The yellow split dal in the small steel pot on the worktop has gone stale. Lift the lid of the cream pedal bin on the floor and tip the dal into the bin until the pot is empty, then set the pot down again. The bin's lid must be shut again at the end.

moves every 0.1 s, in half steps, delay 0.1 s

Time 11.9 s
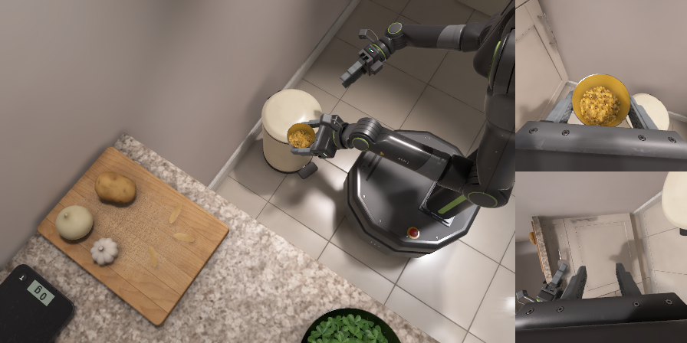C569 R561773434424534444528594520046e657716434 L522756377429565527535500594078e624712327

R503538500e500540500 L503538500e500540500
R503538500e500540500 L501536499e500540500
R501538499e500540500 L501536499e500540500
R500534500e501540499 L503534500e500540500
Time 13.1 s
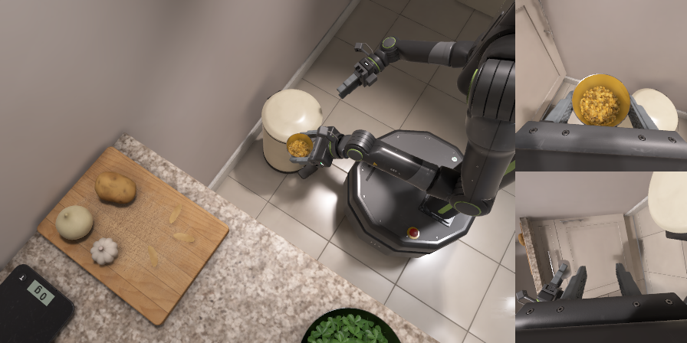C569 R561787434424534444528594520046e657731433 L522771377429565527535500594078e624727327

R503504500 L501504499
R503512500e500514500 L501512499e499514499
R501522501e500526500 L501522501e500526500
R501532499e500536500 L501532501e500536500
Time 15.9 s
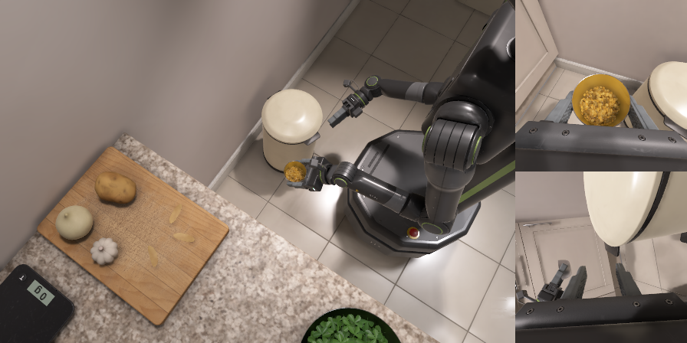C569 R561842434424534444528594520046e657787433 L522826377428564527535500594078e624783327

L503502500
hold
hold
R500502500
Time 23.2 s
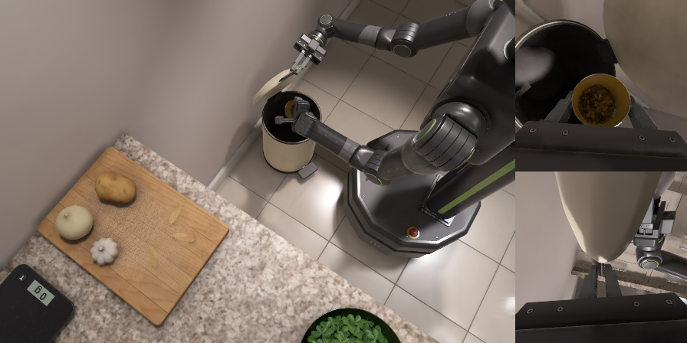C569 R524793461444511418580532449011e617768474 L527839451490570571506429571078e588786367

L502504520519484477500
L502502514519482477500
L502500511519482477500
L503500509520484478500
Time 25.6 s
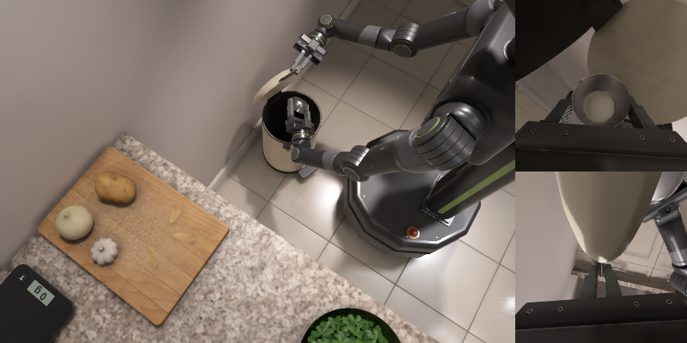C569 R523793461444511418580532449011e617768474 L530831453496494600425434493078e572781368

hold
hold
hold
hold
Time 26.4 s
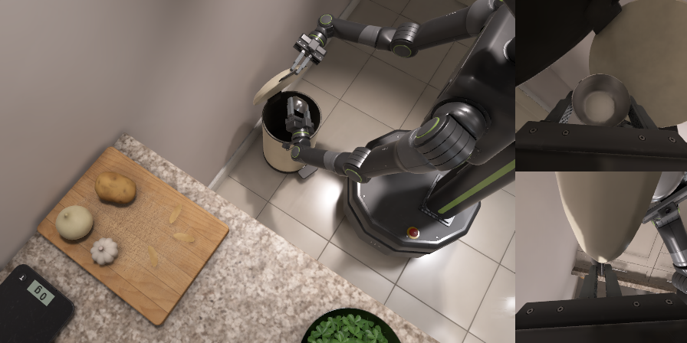C569 R523793461444511418580532449011e617768474 L530833455496501600429429498078e575783366

L498514510474500519500
L497514508471500522500
L497514506471502522500
L497512503472504523500
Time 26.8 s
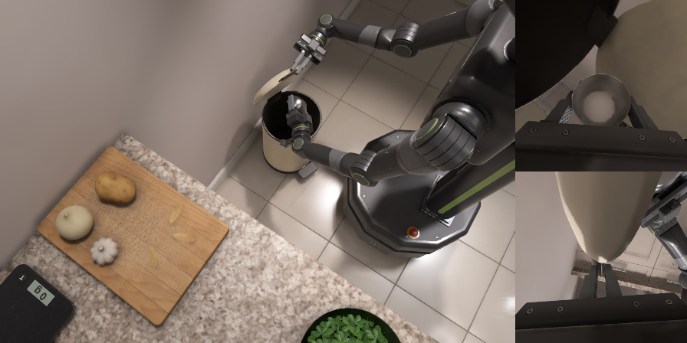C569 R524793461444511418580532449011e617768474 L529836457494522597441420514078e580784365

L499512501472504523500
L499510499472506523500
L497508497472508523500
L497508494472510523500
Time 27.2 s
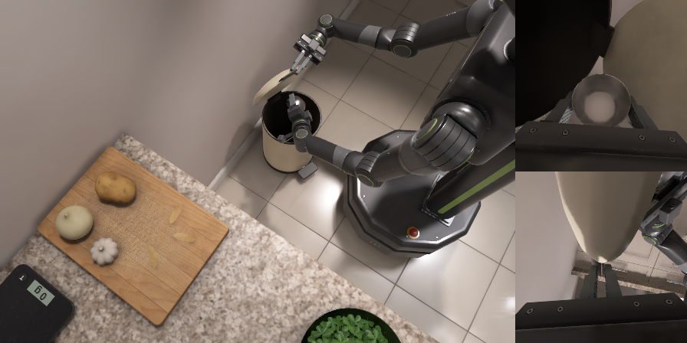C569 R523793461444511418580532449011e617768474 L528839457493541591457416534078e583785365

L499504493472512523500
L500502492475512523500
L500500492477514525500
L500500492477516525500
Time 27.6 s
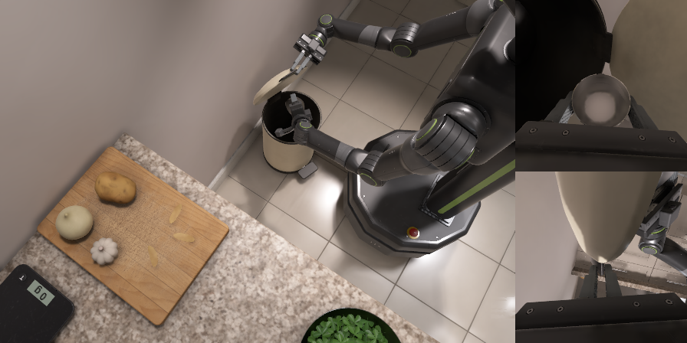C569 R523793461444511418580532449011e617768474 L528840455493556582477419553078e586785366

L499496490478518523500
L499494487479518525500
L499494482481518526500
L498494477481518526500
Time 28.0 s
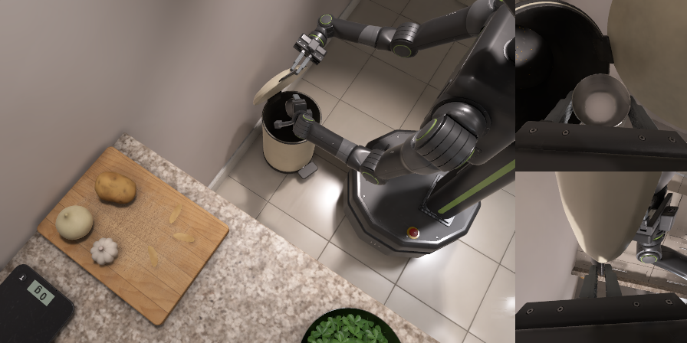C569 R523793461444511418580532449011e617768474 L528839452491567573500426568078e588786367

R507506490506500503500 L497494470481516526500
R516512476513500507500 L497492465482516528500
R528522460518500513500 L497490459484516529500
R535532450525500518500 L496490455484514529500
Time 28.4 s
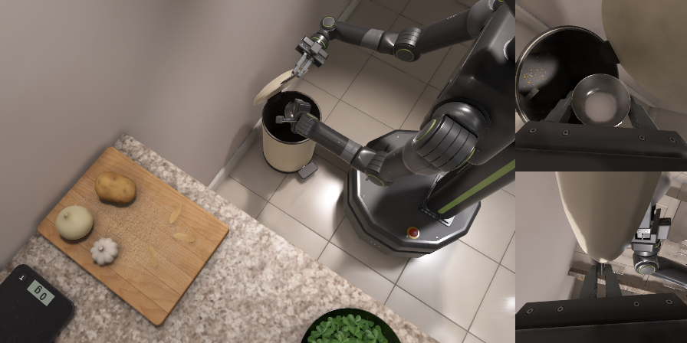C569 R527796457443514419578540452011e622773469 L527838445485575565524439576078e592787364

R540540446528498521500 L496490449485512531500
R541546445528498523500 L495488442485512531500
R540552446528498523500 L494486432486510532500
R537556449528496523500 L492486425485506533500
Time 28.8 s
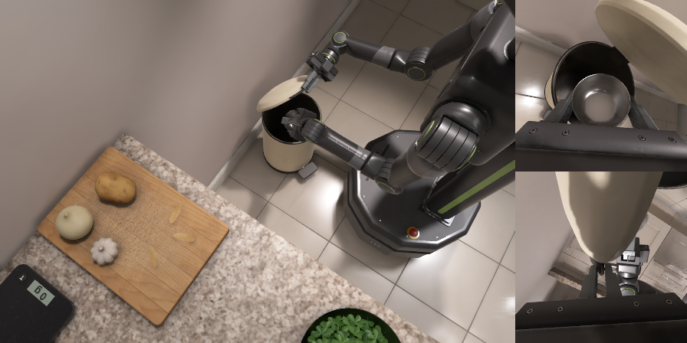C569 R536805445440521423570561462011e633781455 L525835432472576558544456579078e600788358

R534560452529496525500 L493484413485500533500
R533564453529496525500 L490482405486496532500
R530568458529496522500 L489484398486492532500
R527570461529496522500 L489484392486488529500
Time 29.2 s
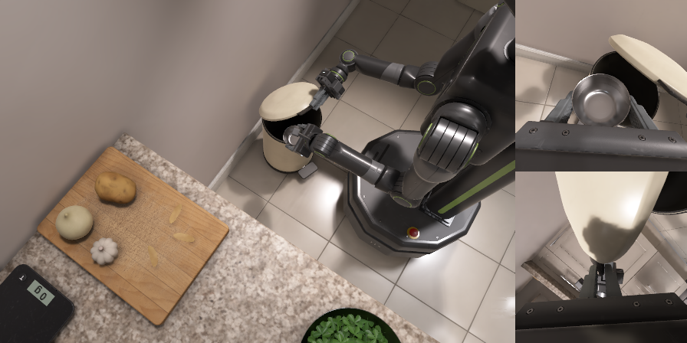C569 R543819435438526426558579479011e640785444 L523831411452573549550477583078e612788346

R522574465529498522500 L493484391486484526500
R521574470530500521500 L493484394488482525500
R516574476530500521500 L496486405489482521500
R513572479529500519500 L498488416490484515500
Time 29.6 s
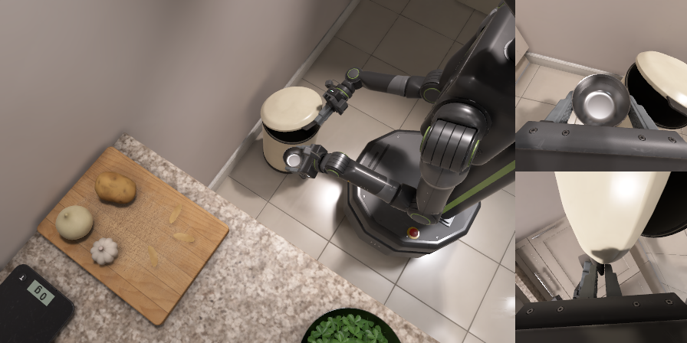C569 R548835429434530432544590497011e643785439 L522828388435567535542494590078e621785332

R509560486524500516500 L501492436493486510500
R507548490519500512500 L501494455496490507500
R504538493515500508500 L501496477497494506500
R503528497511500506500 L500498492
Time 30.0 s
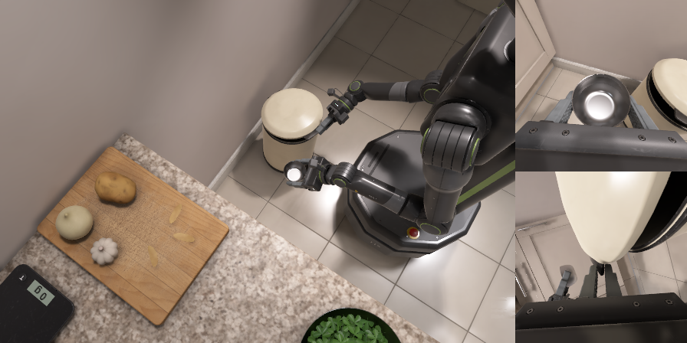C569 R549846426430533437534593511011e642785439 L522827378428564528536500593078e624783327

R501520499508502503500
R501516499507502502500
R501512499506502503500
R500510500506502503500
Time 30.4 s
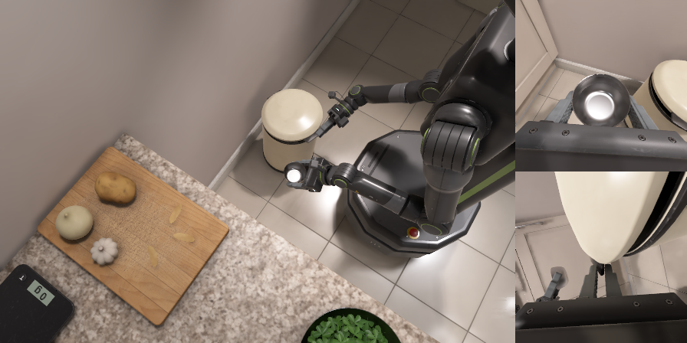C569 R549850426428534439531594515011e641785440 L522827377428564527535500594078e624783327

R500508500504502502500 L501498501
R500508500504502502500
R500508500
R500506500503502500500
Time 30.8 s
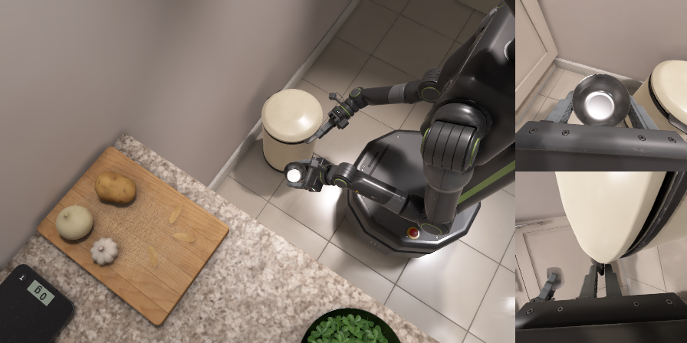C569 R549852426427534441530594517011e641785440 L522827377428564527535500594078e624783327

R500506500504502502500
R500506500
R500504500
R500504500503502500500
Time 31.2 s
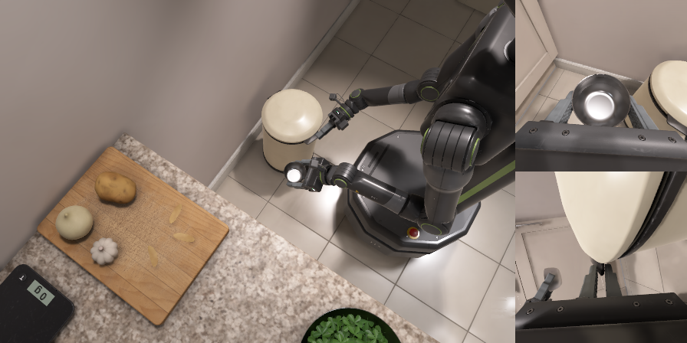C569 R550854426426534442529594518011e640785441 L522827377428564527535500594078e624783327

R500506500504502502500
R500506500
R500506500504502502500
R500504500
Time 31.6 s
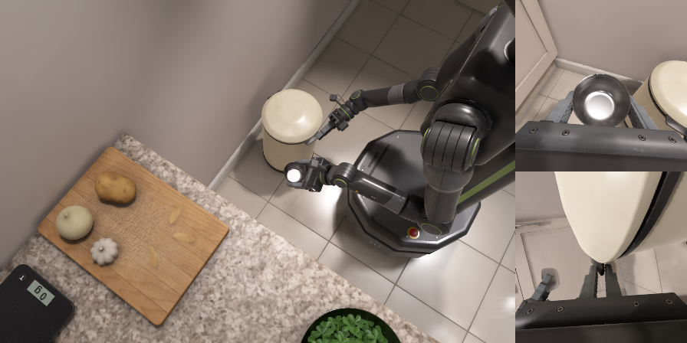C569 R549855426425534444528594520011e640784441 L522827377428564527535500594078e624783327

R500502500
hold
hold
R500500500500500500529
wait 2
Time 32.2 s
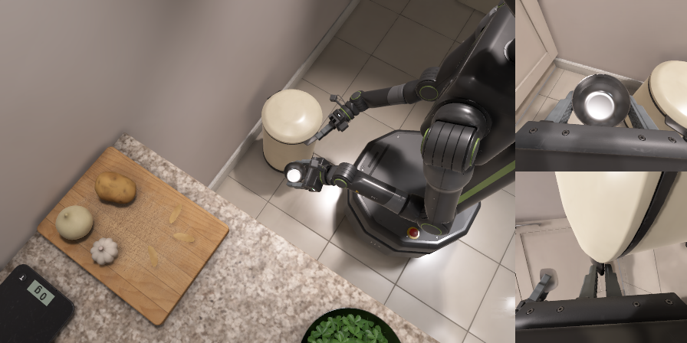C569 R549855426424534444527594520011e639784441 L522827377428564527535500594078e624783327

hold
hold
hold
R504498502
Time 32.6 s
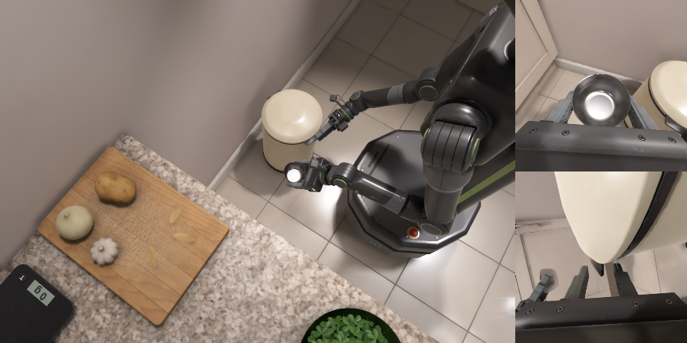C569 R549856426425534444528594520040e639784441 L522827377428564527535500594078e624783327

R517492512
R533484524
R540482528
R537482525
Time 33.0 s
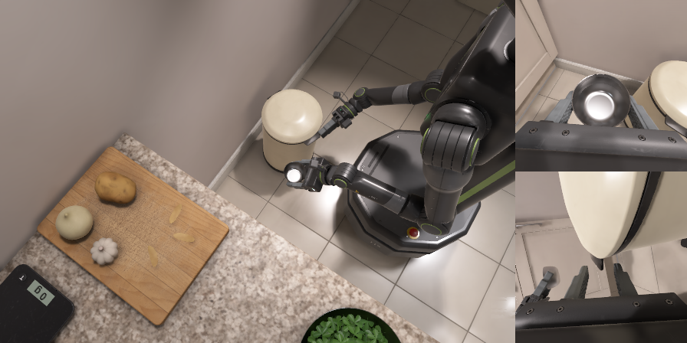C569 R555853430425535444528594520040e647786439 L522827377428564527535500594078e624783327

R524488516
hold
hold
hold
hold
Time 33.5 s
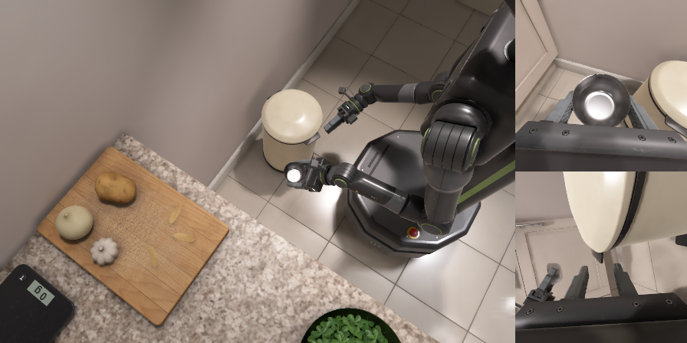C569 R558852432425534444528594520040e651787439 L522827377428564527535500594078e624783327

hold
hold
R500498500
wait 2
R500498500
R500494500e497494503 L501492499e499494499
R500486500e499486501 L501484499e499486499
R500478500e499478501 L503480500e499480499
R501474499e499474501 L501474501e499474501
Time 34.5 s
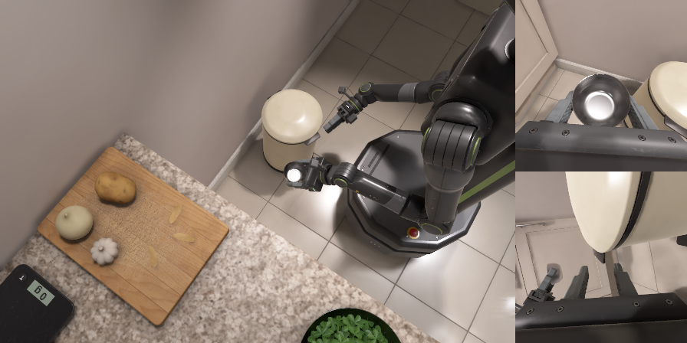C569 R558850432425534444528594520040e650784439 L522825377428564527535500594078e624781327

R501468499e499468501 L501468501e497468500
R501462501e499462501 L500460500e499462499
R501456501e500460500 L501456499e499460499
R503450500e504460496 L501450499e499460499
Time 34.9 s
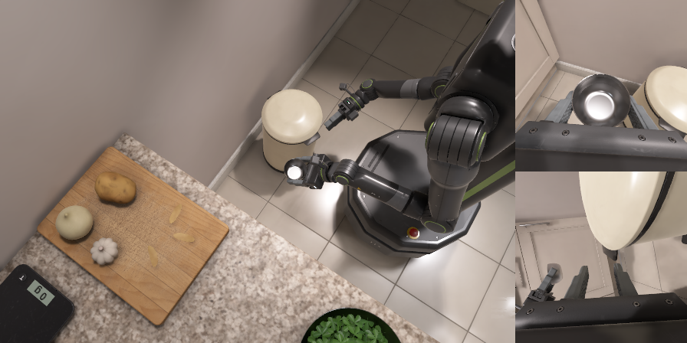C569 R558842432425534444528594520040e651776438 L522817377428564527535500594078e624773327

R501448499e504460493 L501448501e499460499
R500452500e502460496 L501452501e499460499
R500458500e499460501 L501458501e500460500
R501460499e497460503 L501460499e499460499
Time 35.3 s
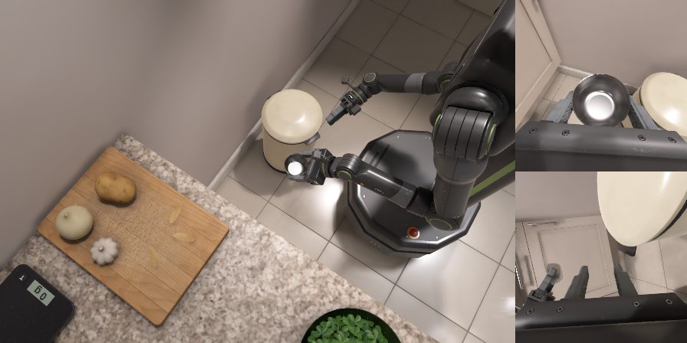C569 R558831432425534444528594520040e651768437 L522807377428564527536500593078e625764327

R500460500e499460501 L501460499e499460499
R500458500e499460501 L503458500e499460499
R501458501e500460500 L501456501e500460500
R503460500e499460501 L501460501e497460500
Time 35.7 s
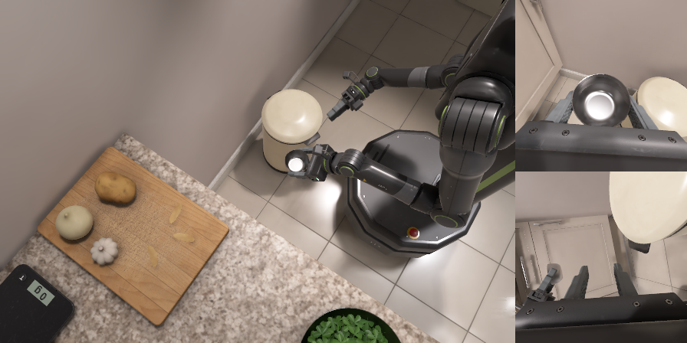C569 R557823432425534444528594520040e651759437 L522798377428564527536500593078e625755327

R503458500e500460500 L500458500e499460499
R500458500e499460501 L501458499e499460499
R500460500e497460503 L503460500e499460499
R500462500e497460503 L503462500e500460500
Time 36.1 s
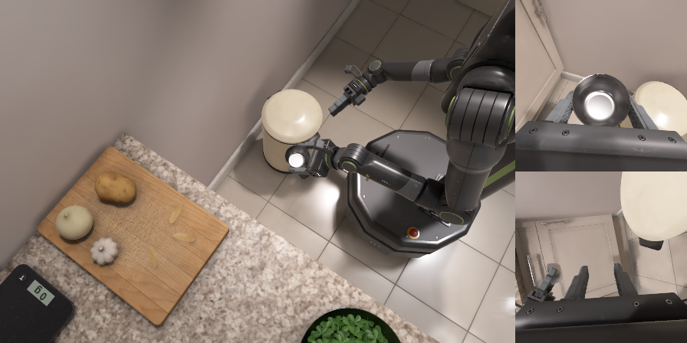C569 R558814432425534444528594520040e651750437 L522789377428564527535500594078e625746327

R503462500e499460501 L501460501e497460500
R503456500e500460500 L500456500e499460499
R501456499e500458500 L501456499e499458499
R500458500e497458503 L503458500e499458499
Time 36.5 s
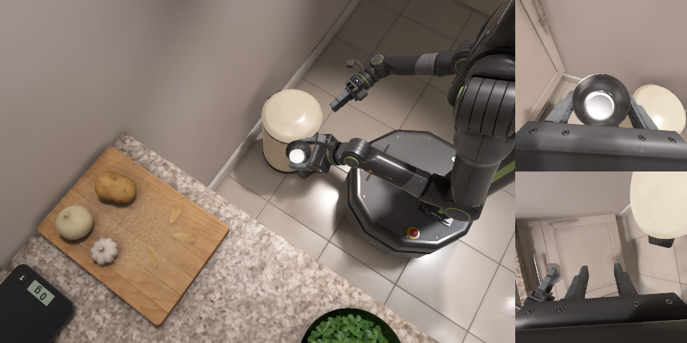C569 R558805432425534444528594520040e651741437 L522780377428564527535500594078e624737327

R500456500e499458501 L503458500e500460500
R501458501e500460500 L501456501e499460499
R503460500e500460500 L500458500e499460499
R503460500e499460501 L501460499e499460499
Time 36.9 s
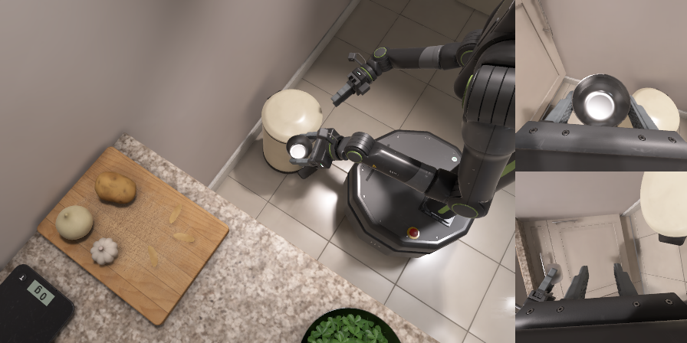C569 R558796432425534444528594520040e651732437 L522771377428564527535500593078e624728327

R501460499e497460503 L503460500e500460500
R501458499e499460501 L503458500e500460500
R500458500e499460501 L501458501e497460500
R501458501e500460500 L500456500e499460499
